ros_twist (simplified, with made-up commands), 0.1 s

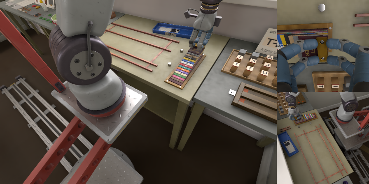R 749 -166 838, -1 0 -100, 100 -2 -1, 14, tips 19 -16 130, 18 14 131, -18 15 131, -18 -15 131. Base. Camera 175 -313 1225, 43 44 -78, 60 -79 -11

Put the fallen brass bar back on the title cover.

twist: {linear: {x: 0.001, y: 0.000, z: -0.014}, angular: {x: 0.00, y: 0.00, z: 0.00}}
gripper: {position: 0.000}
thumb: {thumb_x: 0.000, thumb_y: 0.000, thumb_z: 0.000}
index: {index_x: 0.000, index_y: 0.000, index_z: 0.000}
middle: {middle_x: 0.000, middle_y: 0.000, middle_z: 0.000}
ring: {ring_x: 0.000, ring_y: 0.000, ring_z: 0.000}
cmd_vel: {linear: {x: 0.000, y: 0.000}, angular: {z: 0.00}}
